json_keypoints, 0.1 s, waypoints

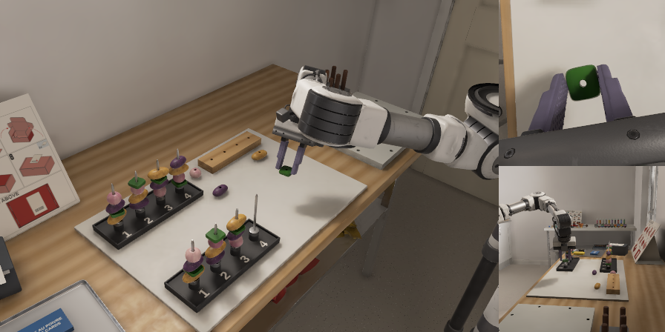R 652 8 946, 1 43 -90, 100 -1 0, 32. Base. Camera 304 924 1643, 36 -73 -58, -88 -47 5
{"arm": {"points": [651.2, -42.6, 1054.9, 626.2, 8.7, 946.2, 678.2, 8.2, 946.4]}, "base": [0.0, 0.0, 0.000]}

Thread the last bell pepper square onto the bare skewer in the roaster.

{"arm": {"points": [648.3, 50.6, 1094.0, 630.5, 104.2, 985.3, 679.5, 98.2, 985.5]}, "base": [-0.2, 0.4, 0.000]}
